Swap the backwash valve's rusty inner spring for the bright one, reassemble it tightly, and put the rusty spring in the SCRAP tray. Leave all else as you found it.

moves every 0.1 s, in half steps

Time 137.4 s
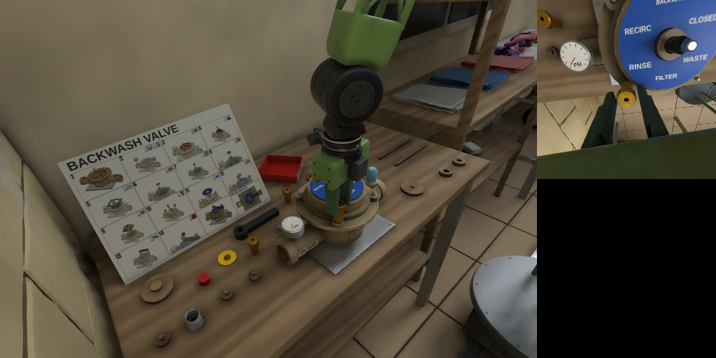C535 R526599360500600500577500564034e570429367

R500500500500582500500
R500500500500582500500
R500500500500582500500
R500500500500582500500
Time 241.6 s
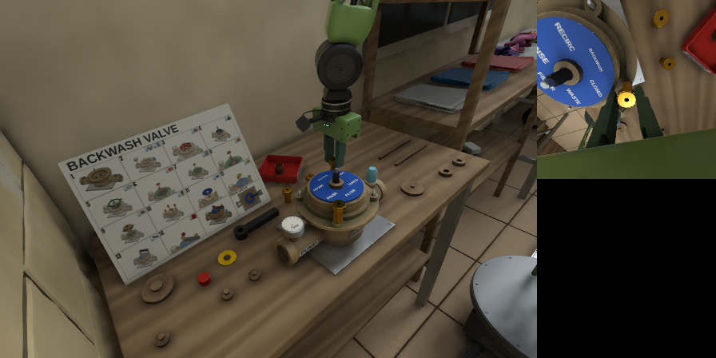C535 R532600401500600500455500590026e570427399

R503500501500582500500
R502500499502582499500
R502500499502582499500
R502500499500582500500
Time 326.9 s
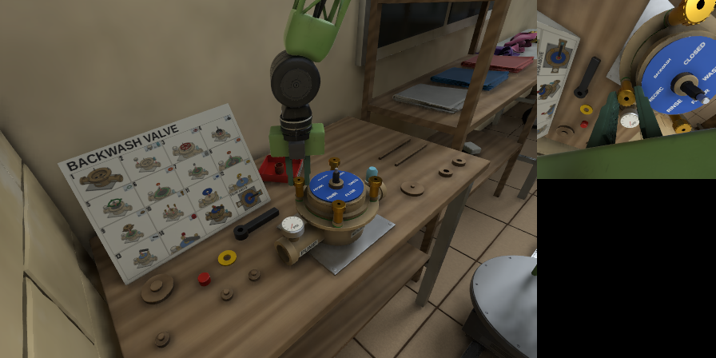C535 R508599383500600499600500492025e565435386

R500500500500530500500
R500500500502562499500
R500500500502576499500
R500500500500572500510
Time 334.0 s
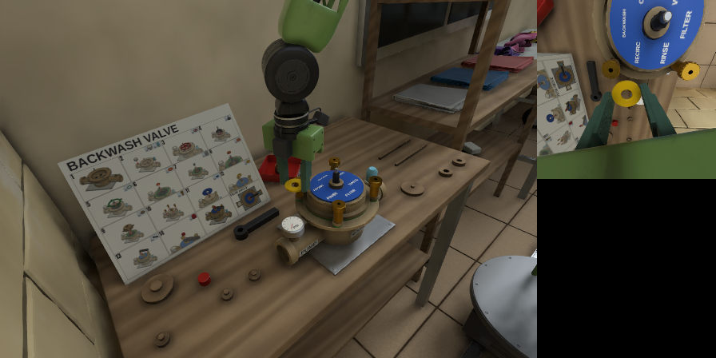C535 R508592375499600500580501440043e569430379

R594454527
R589466525
R568490519
R543510513
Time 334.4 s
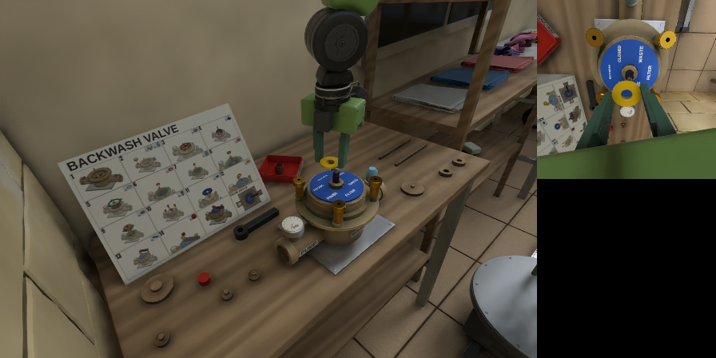C535 R526584380499600500580501440043e577417383

R520518506
R505512502
R500506500
hold
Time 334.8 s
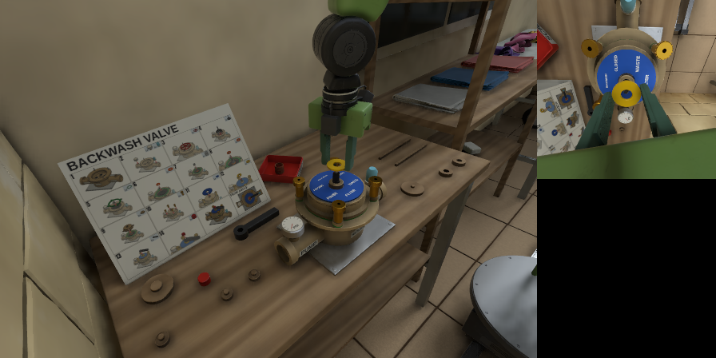C535 R529587381500600500580500440043e576418383

hold
R500500500
hold
R500504500
R500508500
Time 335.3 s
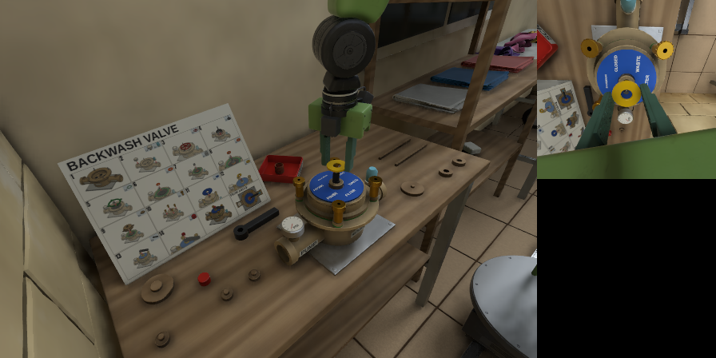C535 R529588381500600500580500440043e576418383

R498516501
R498520501
R500522500
R502522499
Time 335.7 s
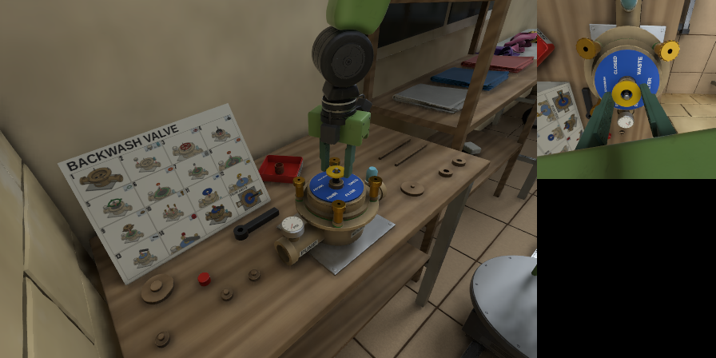C535 R529592381500600500580500440043e574422383

R500524500
R500526500
R500522500
R500514500
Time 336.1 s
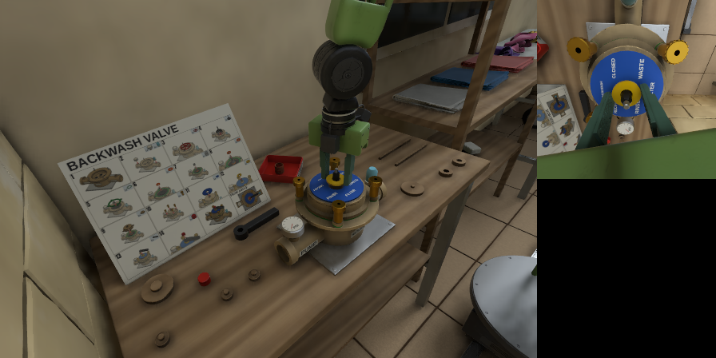C535 R529597381500600500580500440043e571426383

R500506500
R500502500
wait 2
R500502500500500500510
R500502500500500500508
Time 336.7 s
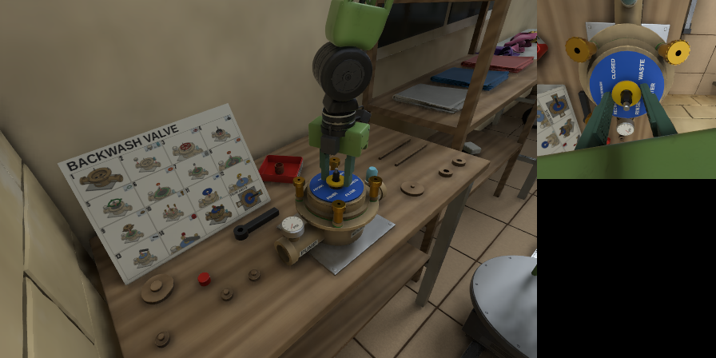C535 R529597381500600500580500440048e571426383

hold
hold
R500494500
R500486500
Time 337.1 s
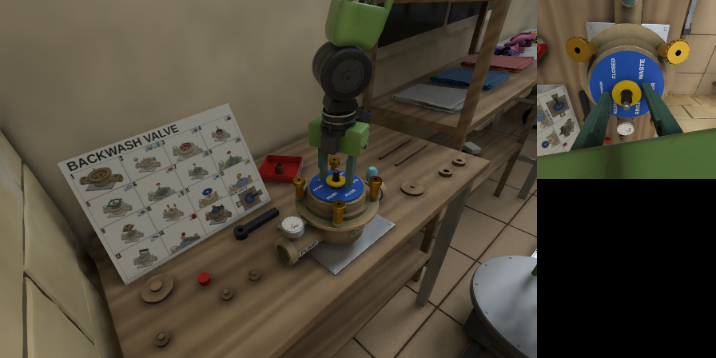C535 R529597381500600500580500440051e571426383

R498464501500502500489
R496434500500504500500
R485416500500506500500
R469416503500510500500
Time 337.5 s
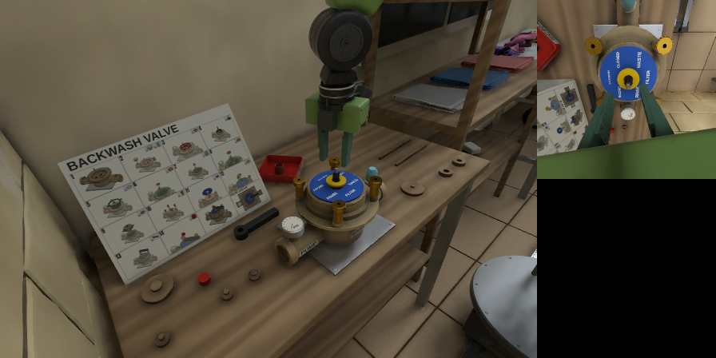C535 R527582381500600500578500437040e577417383

R448442506500510500500
R431476508500510500500
R417516507500510500500
R409550509500510500500
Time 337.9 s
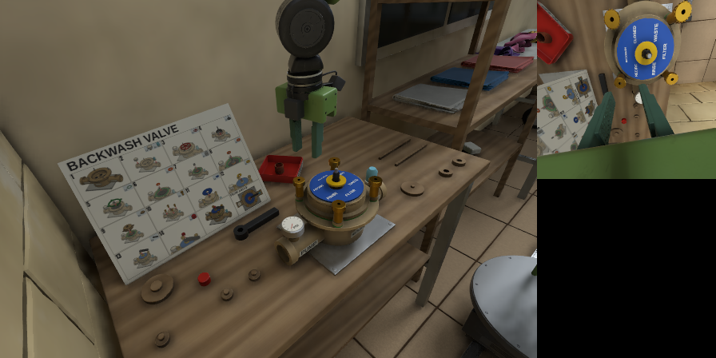C535 R511580382500600500573500432040e576418385

R410570510500510500500
R415582511500510500500
R421590510500510500500
R426594507501510502500
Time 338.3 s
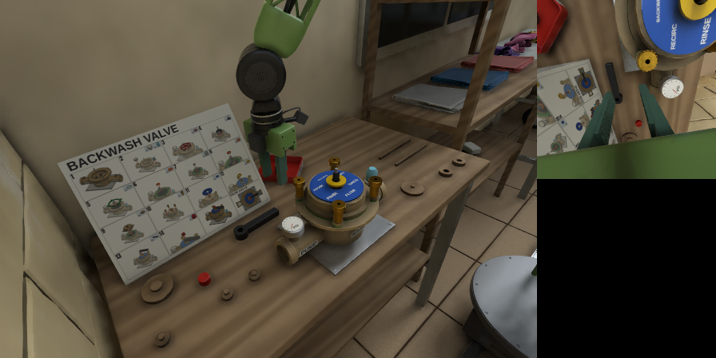C535 R493598384501600500567499426040e563439386

R431598508499510503500
R437600507499510503500
R446598507501508502500
R462588504501508502500
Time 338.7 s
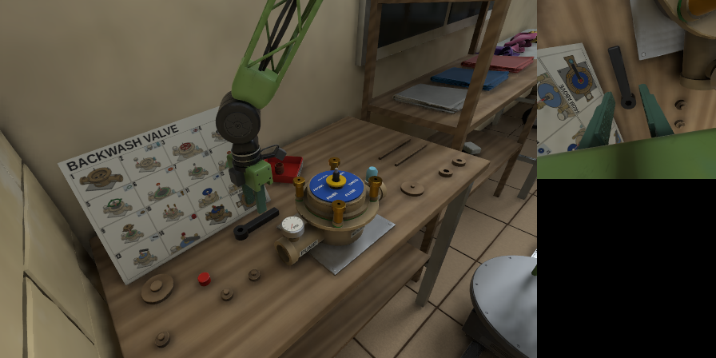C535 R480618386501600500562500422040e553462387

R478564501
R492536502
R497512499
R500504500
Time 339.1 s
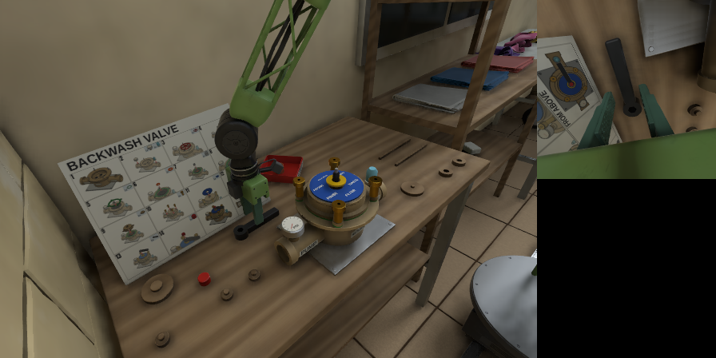C535 R478625386500600500561500421040e550471387

hold
hold
hold
R502510499
R502524499
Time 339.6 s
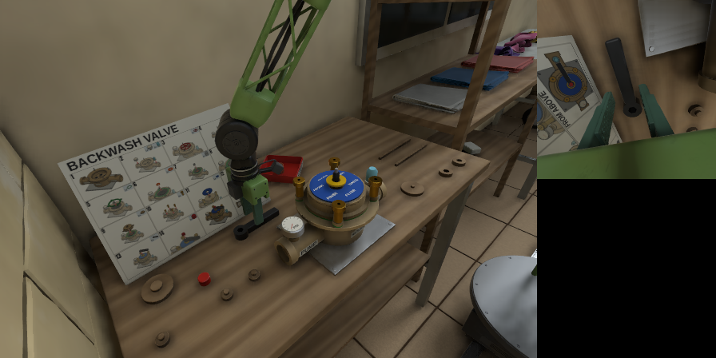C535 R478626386500600500561500421040e549472387

R500538500
R500542500
R500528500
hold
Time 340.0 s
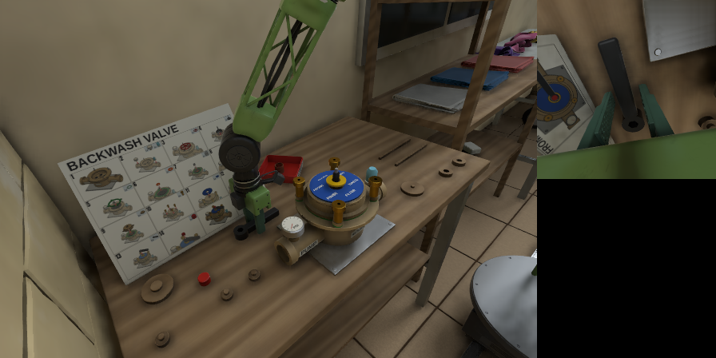C535 R478633386500600500561500421040e548478387

hold
R500502500500500500472
R500500500
hold
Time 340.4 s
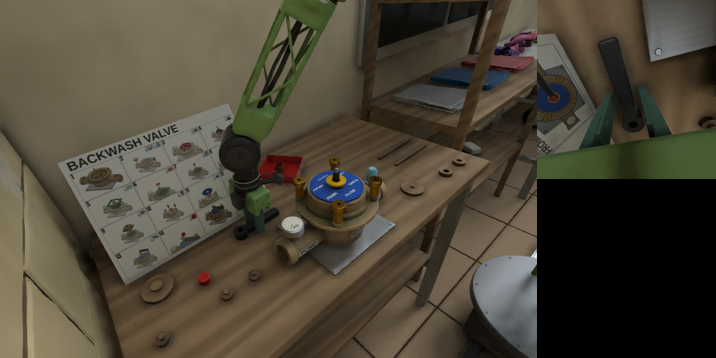C535 R478634386500600500561500421031e548478387

hold
hold
hold
hold
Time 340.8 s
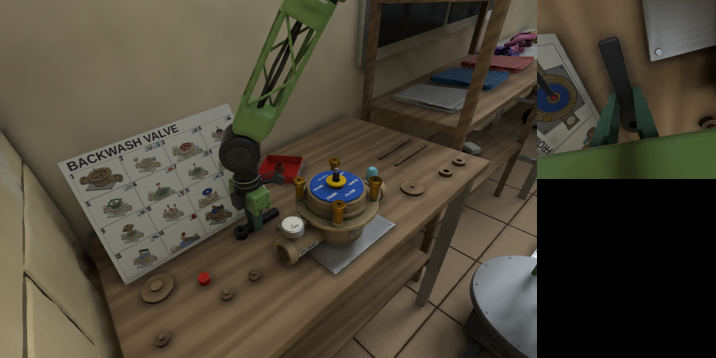C535 R478634386500600500561500421021e548478387

hold
R500492500
R500482500
R502456499
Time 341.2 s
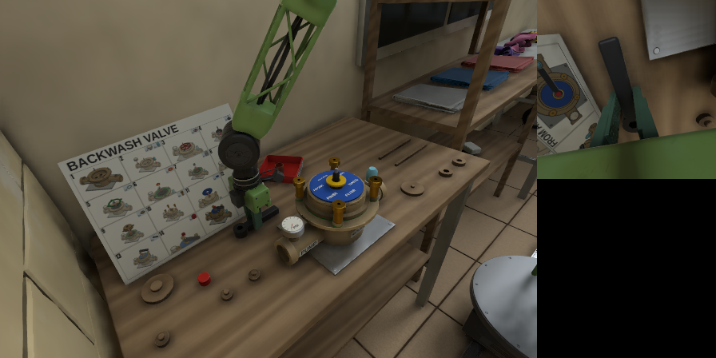C535 R478631386500600500561500421021e548476387

R506430499
R518406501
R527396501
R542396501
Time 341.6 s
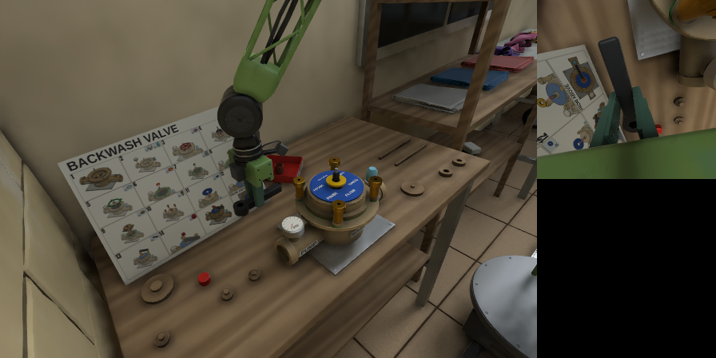C535 R482610386500600500561500421021e554459388

R555402501
R570410503
R580420503
R591434502
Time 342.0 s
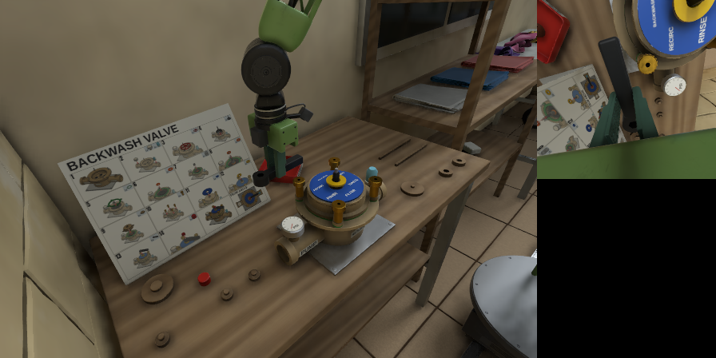C535 R498592386499600500561500421021e564436388

R600446502
R606458502
R609470503
R611486502
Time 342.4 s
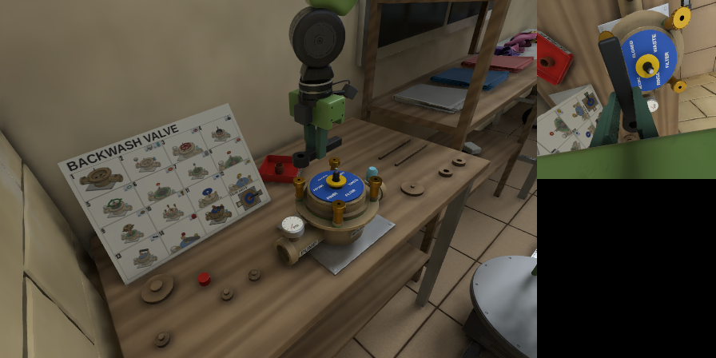C535 R521583387499600500561500421021e575419388

R606498502
R584512501
R555522501
R525522502
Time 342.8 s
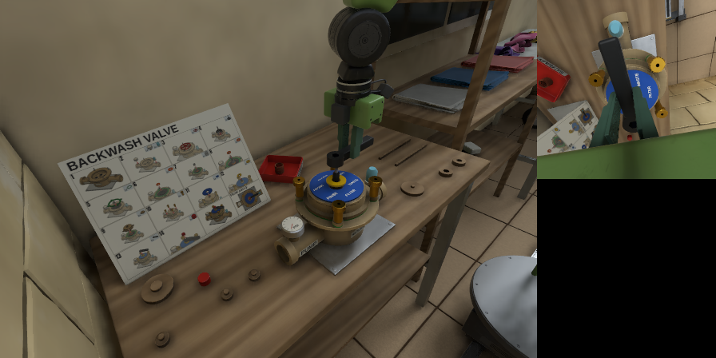C535 R537586387500600500561500421021e579414388

R507514501
R500506500
R500502500
hold
hold
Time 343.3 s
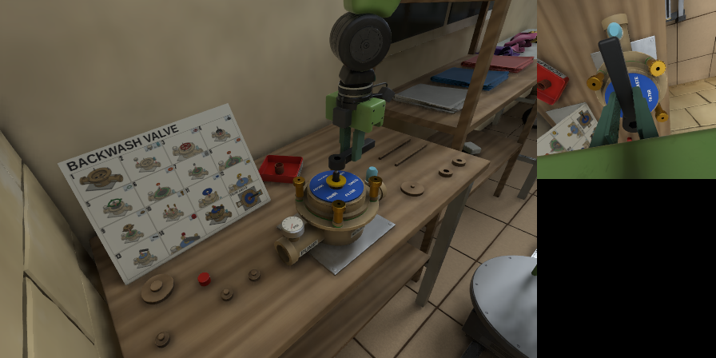C535 R538587387500600500561500421021e578416388

R498504501
R498508501
R500514500
R500520500
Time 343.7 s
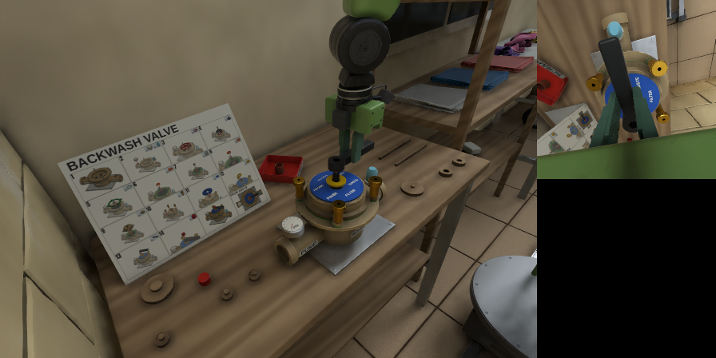C535 R538589388500600500561500421021e577417388

R500524500
R500522500
R500520500
R500518500
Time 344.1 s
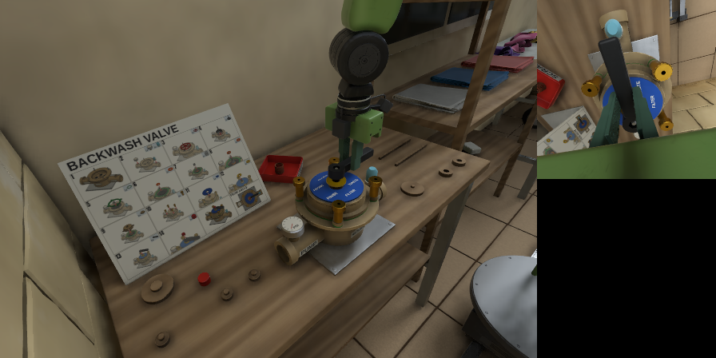C535 R538594388500600500561500421021e574421388

R500516500
R500512500
R500506500
R500502500
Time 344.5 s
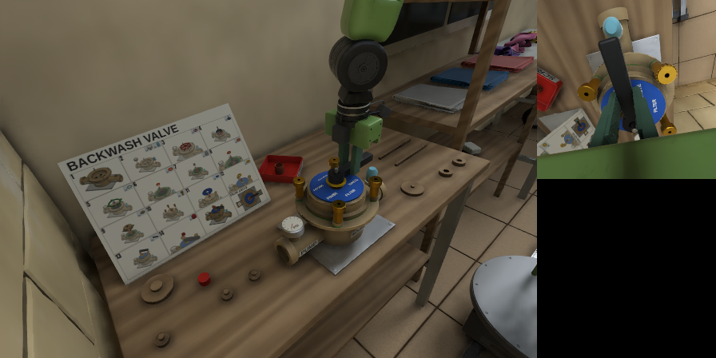C535 R538597388500600500561500421021e572423388

hold
hold
R500500500500500500513
hold
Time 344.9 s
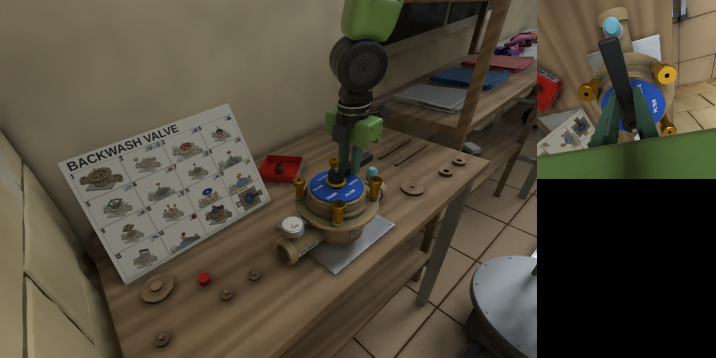C535 R538597388500600500561500421024e572423388

hold
hold
R500496500
R500478500
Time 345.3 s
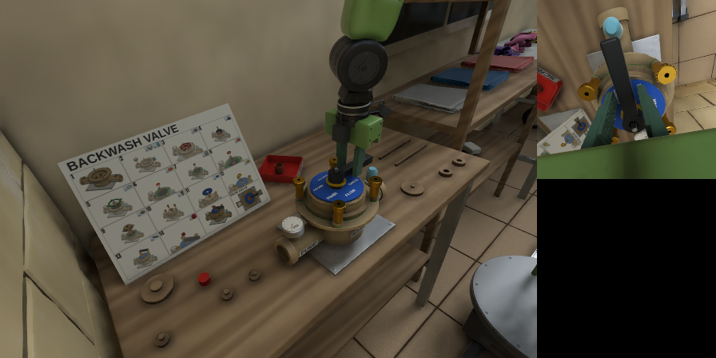C535 R538596388500600500561500421034e573423388

R497458499500500500508
R486446493
R467450485
R436470470
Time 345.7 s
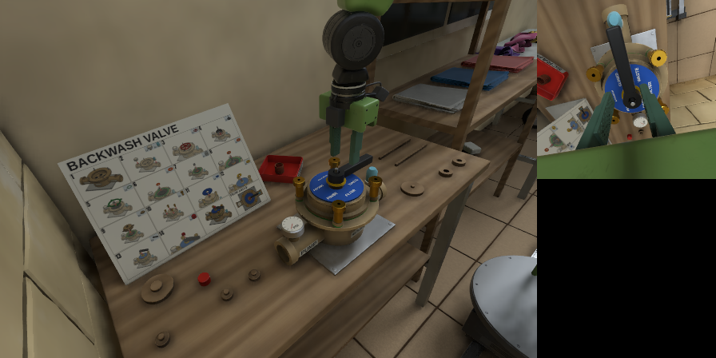C535 R532585385500600500561500421042e578416387

R409494456
R393516450
R393530448
R393538450
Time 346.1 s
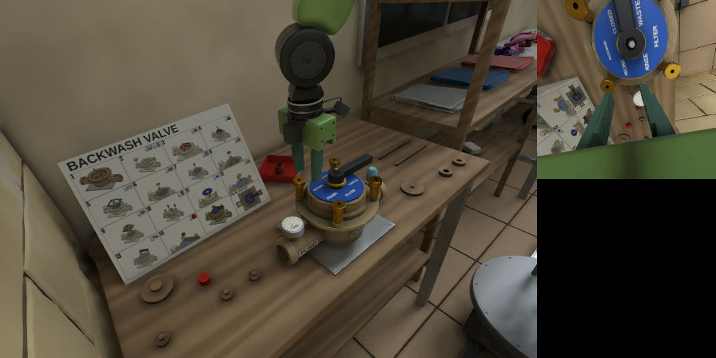C535 R510589374501600500561500421042e571425380

R394544452
R396548451
R397552453
R399554452
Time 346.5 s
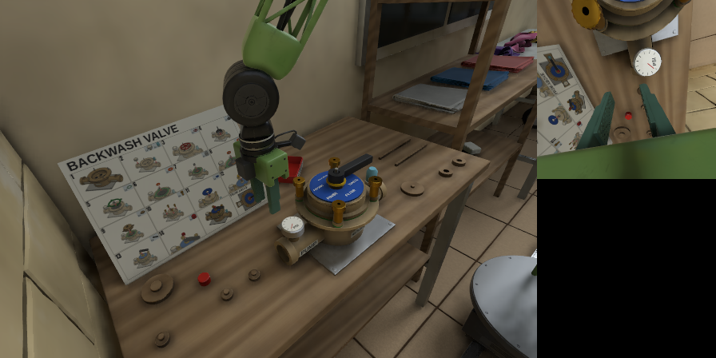C535 R487599364501600500561500421042e561444373

R399558452
R400560454
R402564455
R408566457
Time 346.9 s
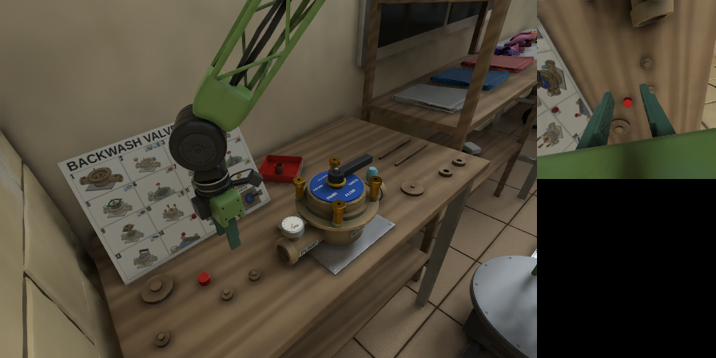C535 R466612353501600500561499421042e552469367

R410566458
R425562466
R447556476
R471538489
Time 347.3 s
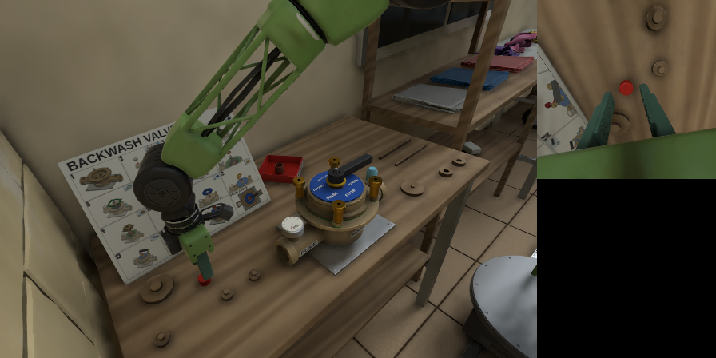C535 R452624346501600500561500421042e547495363

R490522498
R498508501
hold
hold
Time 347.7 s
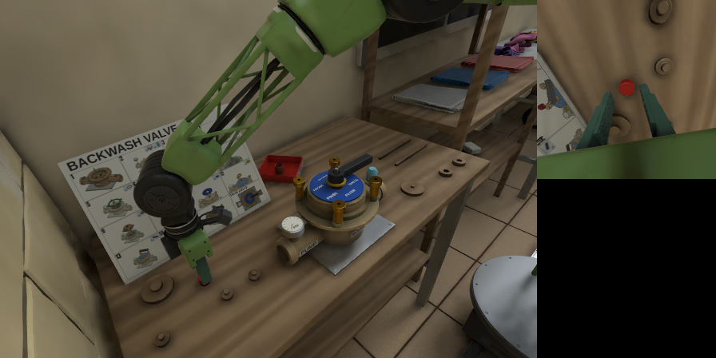C535 R451626346500600500561500421042e546499363

hold
R502510499
R502522499
R500534500
R500534500
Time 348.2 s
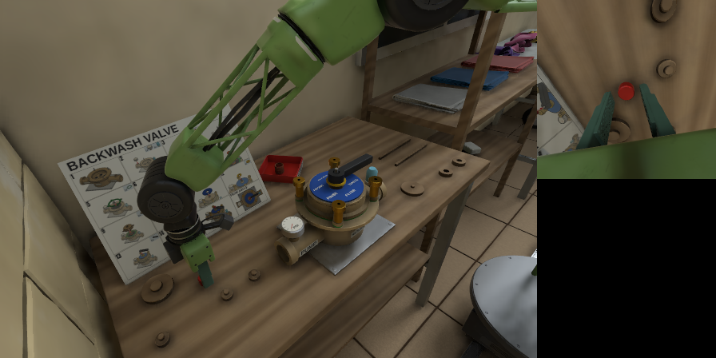C535 R451630346500600500561500421042e546502362

R500524500
R500508500
hold
R500500500500502500470
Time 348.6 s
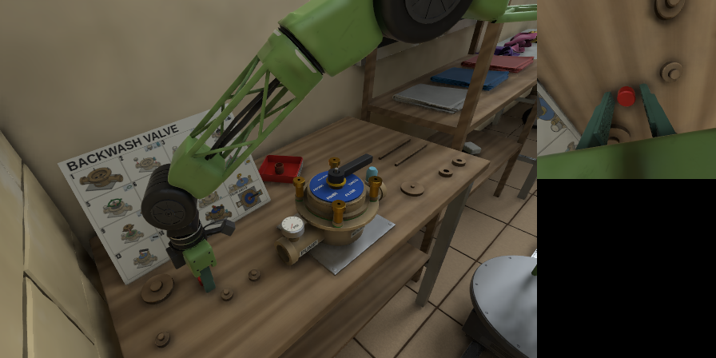C535 R451633346500600500561500421042e545505362

R500500500
R500500500500500500500
hold
R500500500
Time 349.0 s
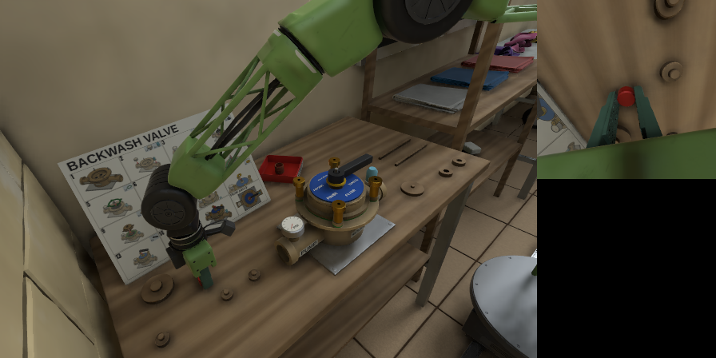C535 R451633346500600500561500421025e545505362

hold
hold
hold
R500494500
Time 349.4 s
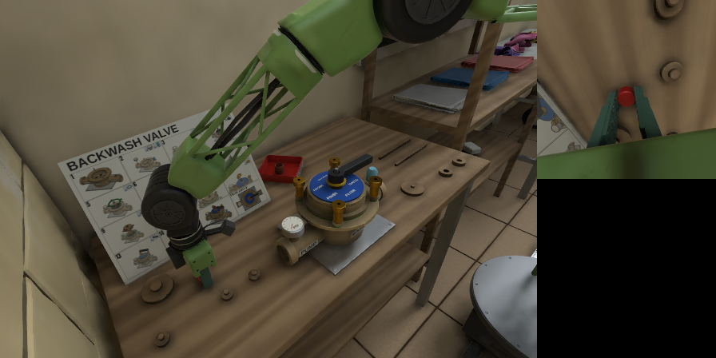C535 R451633346500600500561500421025e545505362

R503484503
R519466509
R541452517
R563440528
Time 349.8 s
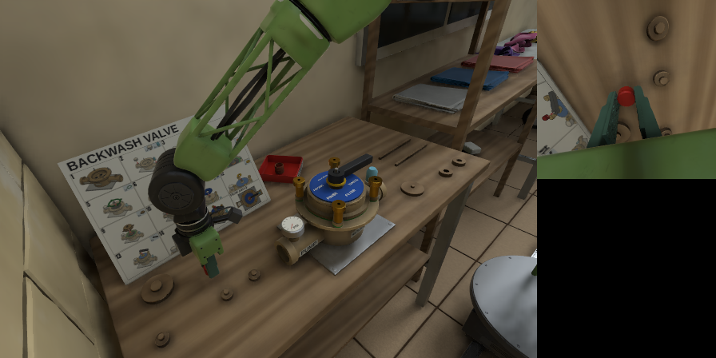C535 R458625349499600500561500421025e547493363

R580436536
R592434542
R597434544
R601434544
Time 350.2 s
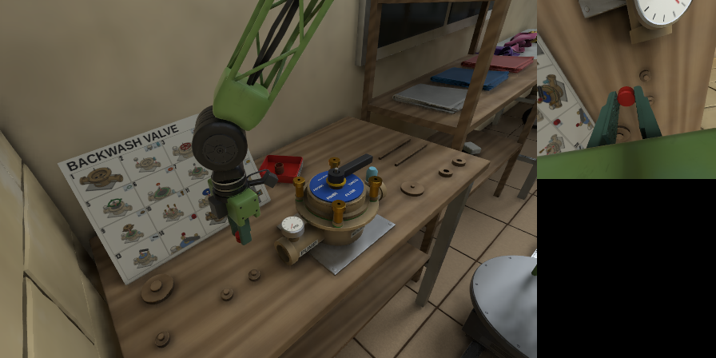C535 R477611358499600500561500421025e553465368

R601436544
R602438546
R602440546
R605442547
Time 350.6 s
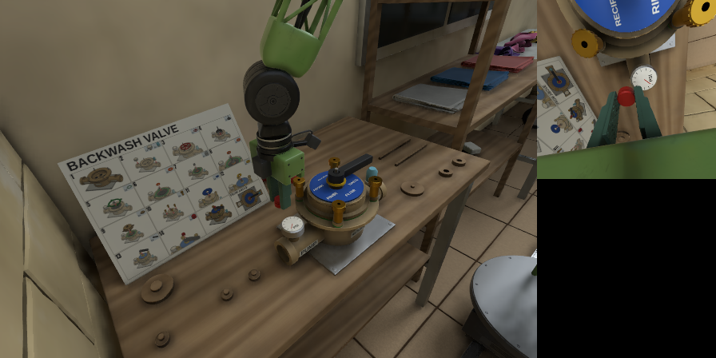C535 R500598368499600500561500421025e563441374

R605444547
R605448547
R604452545
R588468539
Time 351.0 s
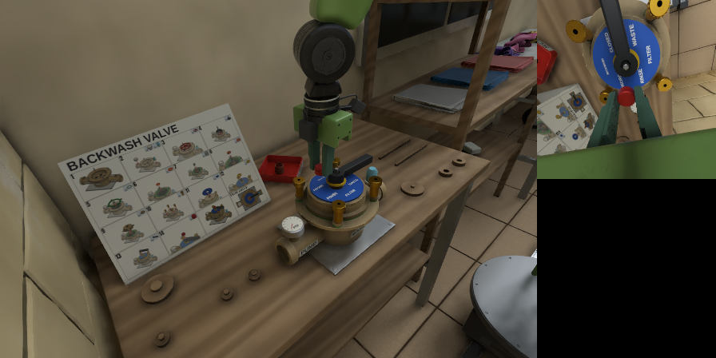C535 R522587378499600500561500421025e574422381

R564486530
R534504517
R513510505
R502508499
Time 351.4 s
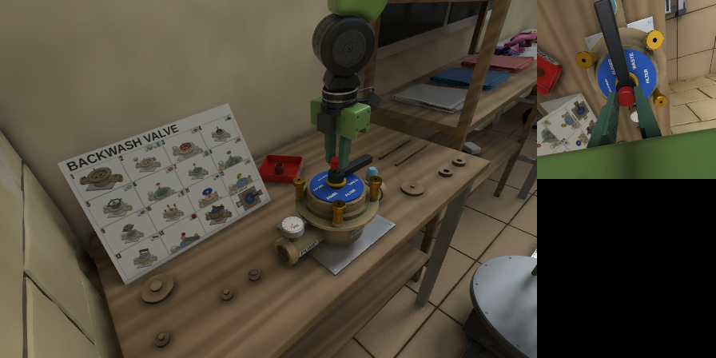C535 R529587381500600500561500421025e576418384

hold
hold
hold
R500504500
R500510500
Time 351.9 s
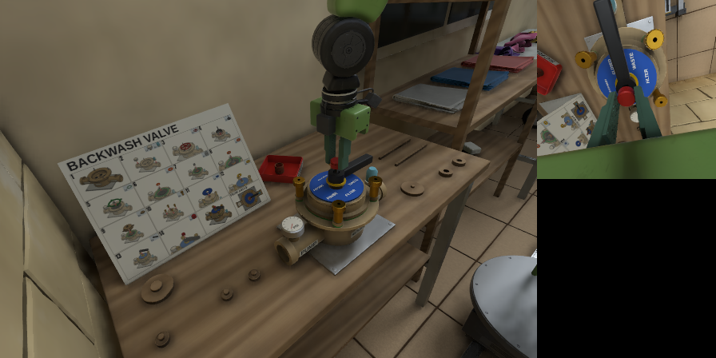C535 R529587381500600500561500421025e576418383

R498516501
R498522501
R500522500
R500526500
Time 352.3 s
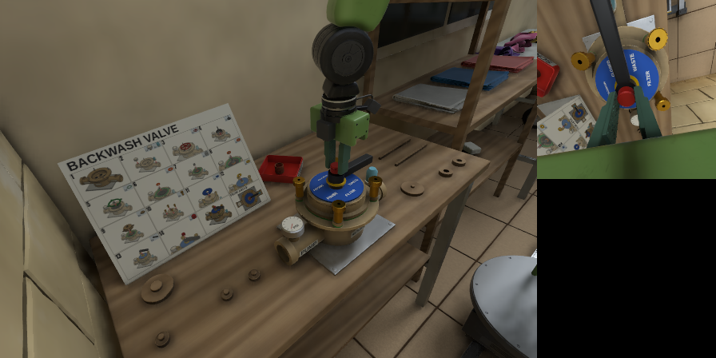C535 R529591381500600500561500421025e574422383

R500518500
R500524500
R500526500
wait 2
R500510500
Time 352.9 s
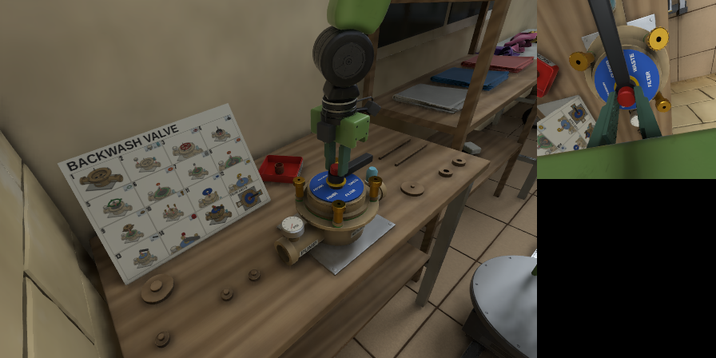C535 R529591381500600500561500421025e574422383

R500498500
R500496500
hold
R500496500
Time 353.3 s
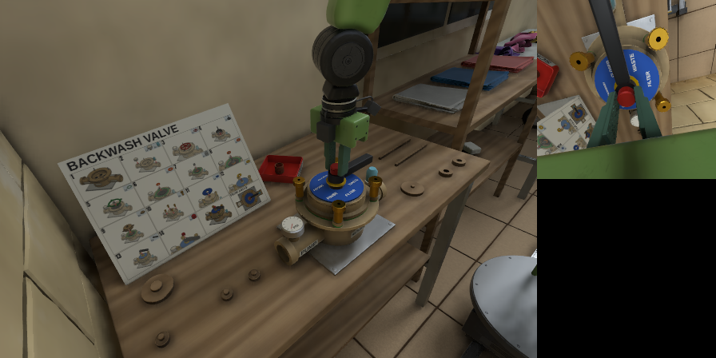C535 R529591381500600500561500421025e574421383

hold
hold
hold
R500500500
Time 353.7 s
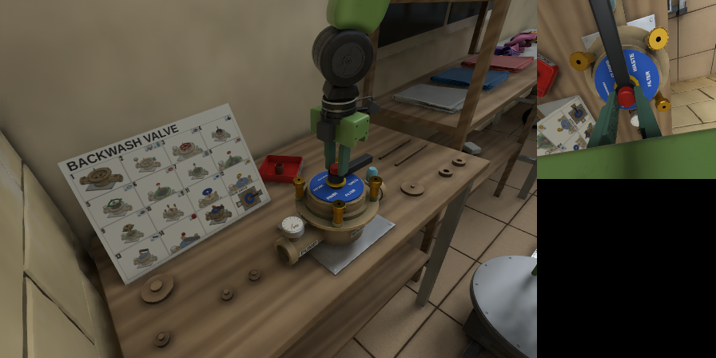C535 R529591381500600500561500421025e574421383

R500502500500500500511
hold
hold
hold
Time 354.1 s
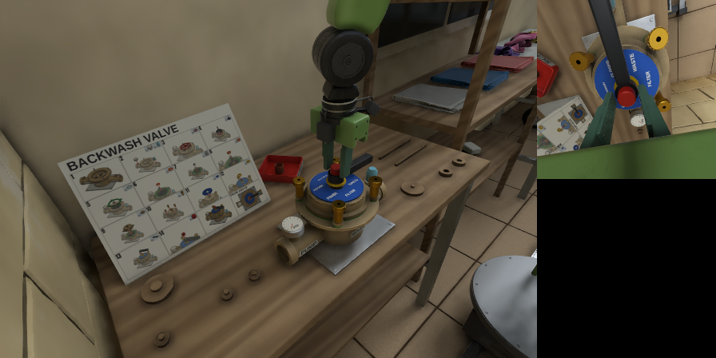C535 R529591381500600500561500421036e574421383

R500498500
R500478500
R501450502500500500540
R509418500500500500540
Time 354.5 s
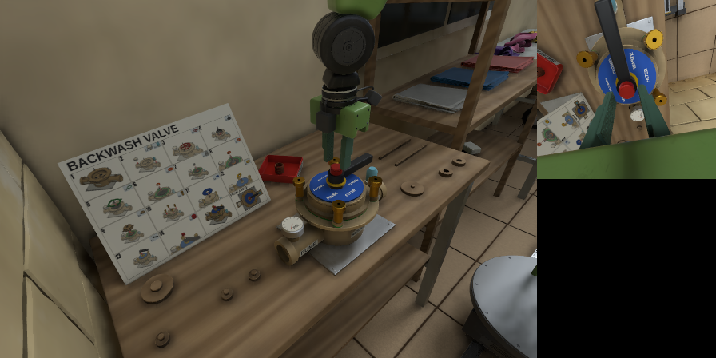C535 R529584381500600500561500421039e577417384

R521398502500500500540
R547394502500500500540
R570404503500500500540
R572436502500500500533
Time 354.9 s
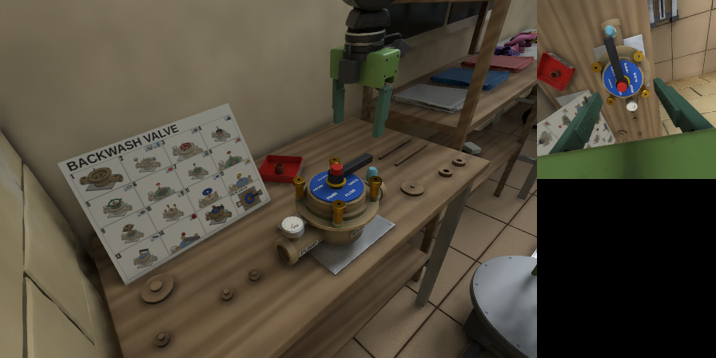C535 R540562381499600500561500421093e593399384

R558466502
R532488503501500497500
hold
hold
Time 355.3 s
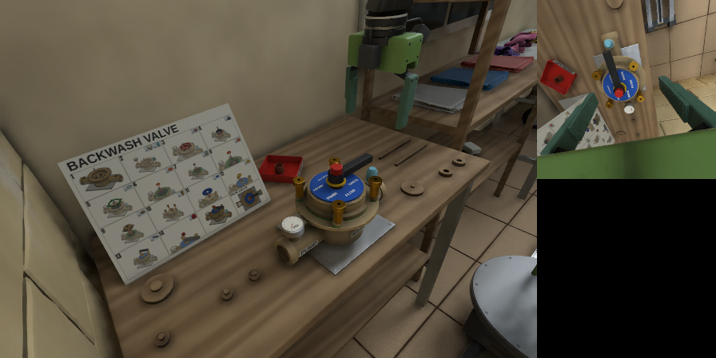C535 R546560382500600500561500421104e599393385

hold
hold
hold
hold
